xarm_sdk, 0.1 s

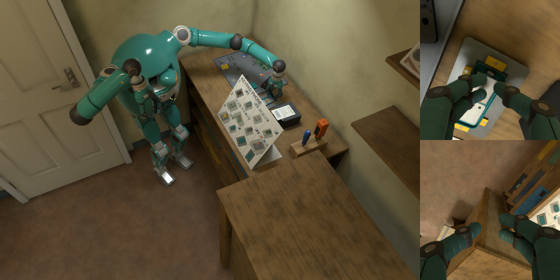R 391 -256 1236, 26 2 -97, -23 97 -4, 22, tips 0 -20 145, 12 19 146, -12 19 147. L 537 484 864, 0 0 -100, 100 7 0, 8, tips 0 13 146, 12 -12 146, -12 -12 147. Base. Camera 1195 -707 2275, -42 40 -82, 73 69 -3
right.set_servo_cartesian([391.2, -255.5, 1236.1, -177.5, 14.9, -165.9])
right.set_gripper_position(148)
right.move_thumb(0.0, -20.0, 145.4)
right.move_index(11.5, 19.3, 146.1)
right.move_middle(-11.5, 19.0, 146.5)
left.set_servo_cartesian([536.5, 484.2, 863.7, -180.0, 0.0, 94.2])
left.set_gripper_position(54)
left.move_thumb(0.0, 13.4, 145.5)
left.move_index(11.5, -12.0, 146.5)
left.move_middle(-11.5, -11.6, 146.8)
base.move(0.0, 0.0, 0.0)

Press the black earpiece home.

right.set_servo_cartesian([391.4, -255.8, 1235.7, -177.5, 14.9, -165.9])
right.set_gripper_position(150)
right.move_thumb(0.0, -19.6, 145.5)
right.move_index(11.5, 18.7, 146.3)
right.move_middle(-11.5, 19.2, 146.6)
left.set_servo_cartesian([538.1, 470.2, 868.7, -179.9, -0.1, 94.2])
left.set_gripper_position(56)
left.move_thumb(0.0, 14.1, 145.8)
left.move_index(11.5, -12.5, 146.5)
left.move_middle(-11.5, -12.0, 146.9)
base.move(0.1, -0.2, 0.0)
